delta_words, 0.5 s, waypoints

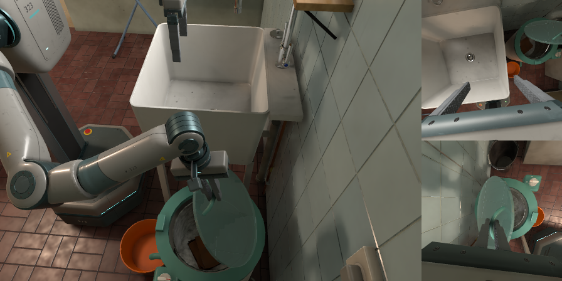R 12 687 367, 24 97 -2, -97 24 8, 14. L -91 485 771, 0 100 0, -8 0 -100, 128. Camera 1539, 0 78 63, 100 0 0

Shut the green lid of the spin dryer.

R left 90 down 100 away 7 tipleft 1 close 14 L right 0 tipaway 0
